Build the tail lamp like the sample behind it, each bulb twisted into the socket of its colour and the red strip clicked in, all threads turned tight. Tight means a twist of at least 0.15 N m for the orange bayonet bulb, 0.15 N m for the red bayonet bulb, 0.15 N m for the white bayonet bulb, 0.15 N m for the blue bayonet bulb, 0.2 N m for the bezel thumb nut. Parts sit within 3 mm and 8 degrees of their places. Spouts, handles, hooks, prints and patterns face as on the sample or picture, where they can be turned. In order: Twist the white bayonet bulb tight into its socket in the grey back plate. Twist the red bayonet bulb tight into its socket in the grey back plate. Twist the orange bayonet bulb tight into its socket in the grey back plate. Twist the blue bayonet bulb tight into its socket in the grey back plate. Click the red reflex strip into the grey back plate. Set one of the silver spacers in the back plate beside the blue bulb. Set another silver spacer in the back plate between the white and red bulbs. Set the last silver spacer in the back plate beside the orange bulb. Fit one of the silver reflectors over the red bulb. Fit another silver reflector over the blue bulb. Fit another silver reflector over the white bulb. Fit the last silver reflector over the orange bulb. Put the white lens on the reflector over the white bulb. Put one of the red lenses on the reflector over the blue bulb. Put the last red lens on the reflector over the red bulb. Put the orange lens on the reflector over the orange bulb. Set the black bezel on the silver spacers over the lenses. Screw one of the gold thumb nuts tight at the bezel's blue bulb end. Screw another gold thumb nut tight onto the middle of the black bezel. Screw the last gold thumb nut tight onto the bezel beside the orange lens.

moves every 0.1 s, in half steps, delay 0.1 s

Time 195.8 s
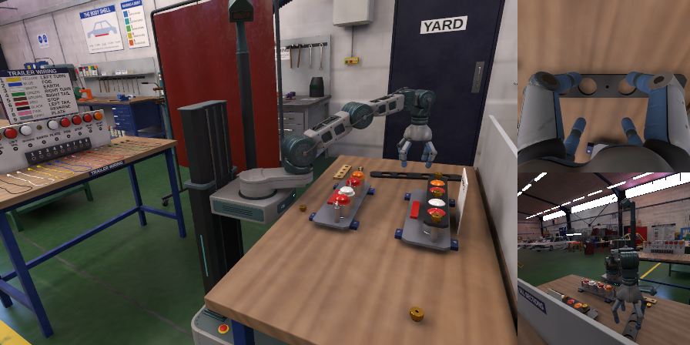C521 R662612556500600500547500411105t500438658i562500658m500562657r438500657e593554540

R509546500
R506542499
R504534500
R501528502
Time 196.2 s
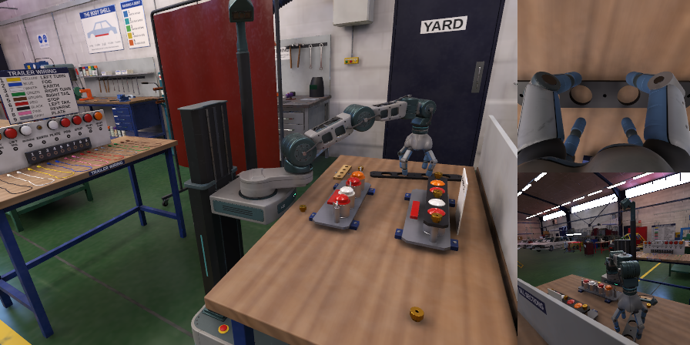C521 R664621556500600500546500411105t500438658i562500658m500562657r438500657e594557539

R502520499
R500510500t500504500i495500500m500495500r505500500
R500504500
R500502500t500504500i495500500m500495500r505500500
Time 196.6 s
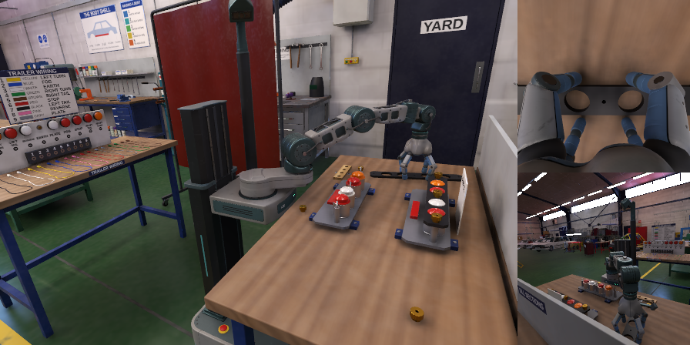C521 R664625556500600500546500411104t500439658i562500658m500562657r438500657e594558539

Rt500505500i495500500m500495500r505500500
Rt500505500i495500500m500495500r505500500
Rt500505500i495500500m500495500r505500500
Rt500505500i495500500m500495500r505500500
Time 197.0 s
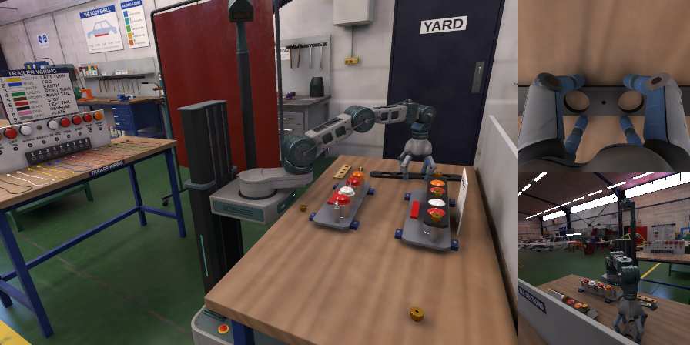C521 R664625556500600500547500411092t500445658i556500658m500556657r444500657e594558539

Rt500505500i495500500m500495500r505500500
Rt500501500i499500500m500499500r501500500
Rt500516497i476500495m500476495r524500495
Rt500531490i455500483m500454483r546500483
Rt500541483i441500470m500441470r559500470
Rt500538484i444500471m500444471r556500471
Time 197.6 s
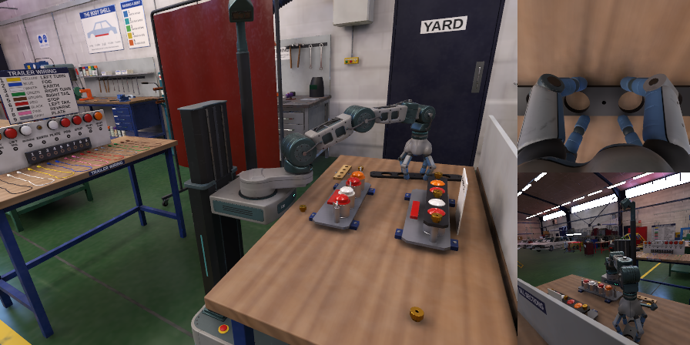C521 R664625556500600500547500411080t500451657i550500657m500550657r450500657e594558539

Rt500538484i446500470m500446470r555500470
Ri445500469m500445469r555500469
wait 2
R500500500
R500486500500498500500
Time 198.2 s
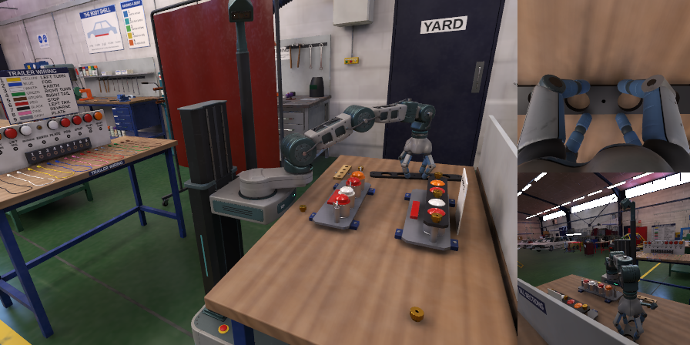C521 R664624556500600500547500411070t500456656i545500656m500545656r455500656e594557539

R497464499500488500500
R495444498500478500500
R490430493500474500500
R483420488500474500500e486462502
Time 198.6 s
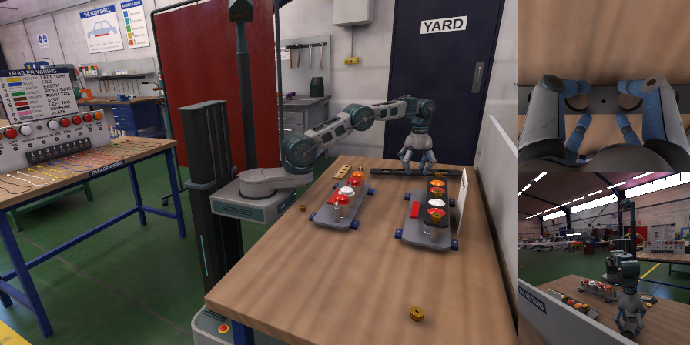C521 R664618556500600500554500416070t500456656i545500656m500545657r455500657e594556540

R470418478500474500500e471436498
R457424474500474500500e457420487
R443442462500474500500
R433462454500476500500
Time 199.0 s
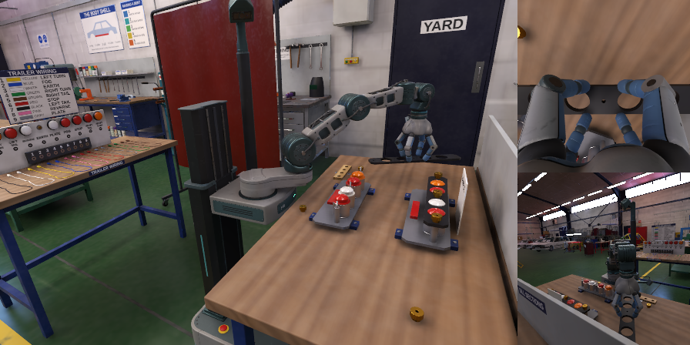C521 R658602552500600500569500428070t500456656i545500656m500545657r455500657e588543538

R425478451501476502500
R422488450499474503500
R423492447499474503500
R423492447499474503500
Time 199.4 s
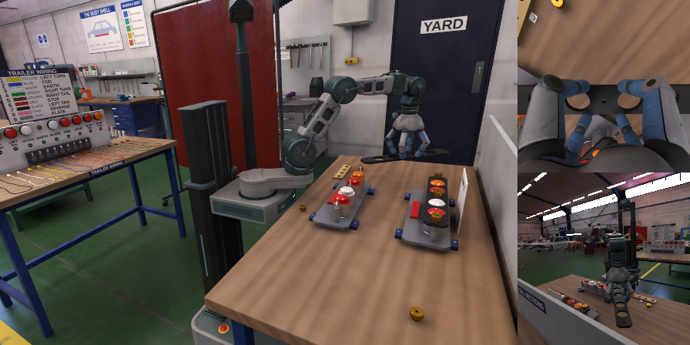C521 R643596542501600500582499442070t500456656i545500656m500545657r455500657e572527529

R421492448501474502500
R421492448501474502500
R421490448499476503500
R423490447499476503500e429480456
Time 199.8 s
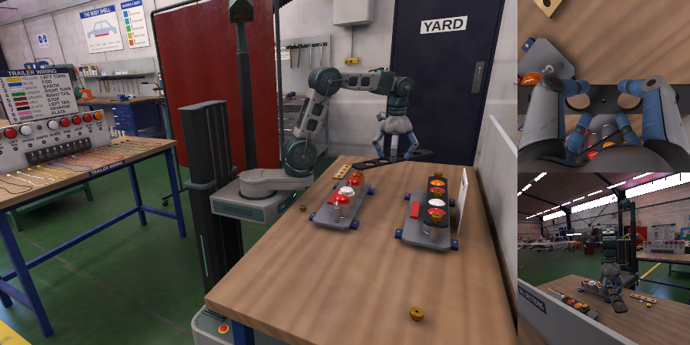C521 R627594531501600500591499459070t500456656i545500656m500545657r455500657e556518521

R423492447499474503500
R423492447501474502500
R424492449501474502500
R424492449499474503500
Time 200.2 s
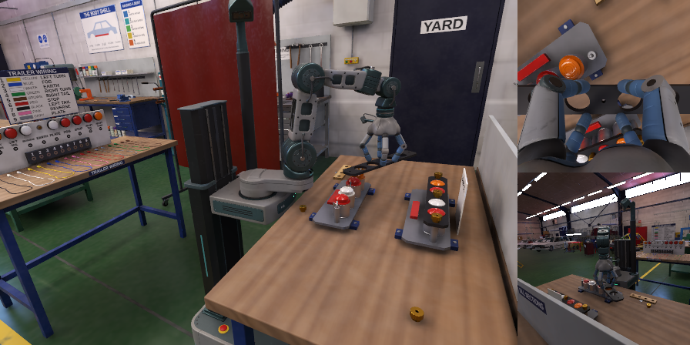C521 R611593520501600500597499477070t500456656i545500656m500545657r455500657e540514512

R423490447499476503500
R424490449500476500500
R424492449500474500500
R424496449499474503500
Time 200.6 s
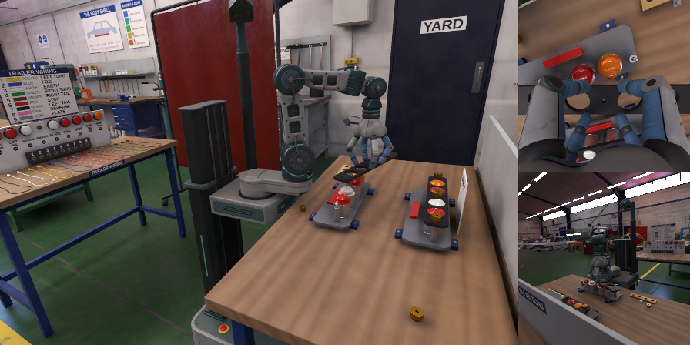C521 R594591509501600500600499496070t500456656i545500656m500545657r455500657e523514506

R433502454499474503500
R443510462499474503500
R462518475501476502500
R478522486501478502500
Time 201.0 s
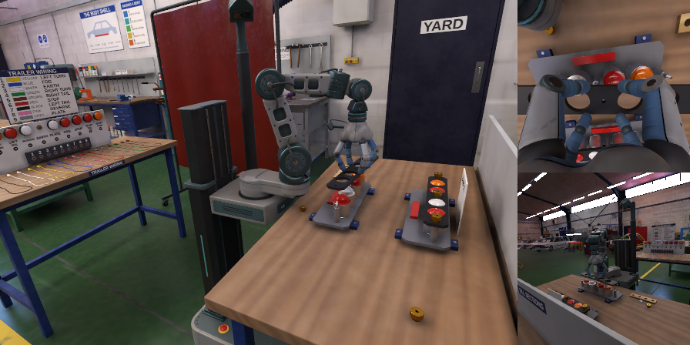C521 R580591500501600500599499516070t500456656i545500656m500545657r455500657e508517501

R490516493498486501500
R497506497498494501500
hold
R503498501
